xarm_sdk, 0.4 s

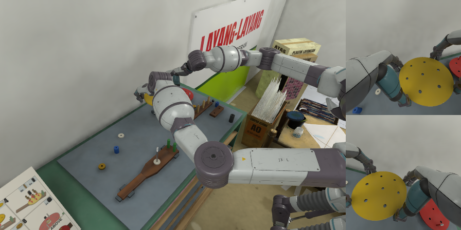R 906 -188 987, 8 29 -95, 94 -35 -2, 103, tips 21 -5 153, 34 120 155, 9 118 154. L 943 -44 990, -6 -29 -95, -99 15 2, 101, tips 15 3 153, 31 -122 154, 9 -115 154. Base. Camera 499 808 1677, 27 -73 -63, -92 -39 7
right.set_servo_cartesian([905.8, -187.6, 987.0, -178.5, -17.3, 69.1])
right.set_gripper_position(738)
right.move_thumb(21.3, -4.5, 153.0)
right.move_index(34.5, 120.2, 154.6)
right.move_middle(9.1, 118.2, 154.5)
left.set_servo_cartesian([943.3, -44.1, 989.8, 178.9, -17.3, -98.2])
left.set_gripper_position(721)
left.move_thumb(15.0, 3.1, 152.7)
left.move_index(31.4, -121.7, 153.8)
left.move_middle(8.9, -114.8, 154.4)
base.move(0.0, 0.0, 0.0)

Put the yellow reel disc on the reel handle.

right.set_servo_cartesian([878.6, -121.7, 993.6, -178.2, -17.5, 69.2])
right.set_gripper_position(633)
right.move_thumb(31.5, 6.5, 154.7)
right.move_index(34.4, 109.3, 155.3)
right.move_middle(9.0, 118.9, 154.5)
left.set_servo_cartesian([913.8, 11.5, 995.8, 178.7, -18.0, -98.7])
left.set_gripper_position(627)
left.move_thumb(23.1, 1.8, 153.7)
left.move_index(33.4, -117.2, 154.8)
left.move_middle(8.9, -116.8, 154.4)
base.move(-0.2, 0.0, 0.0)
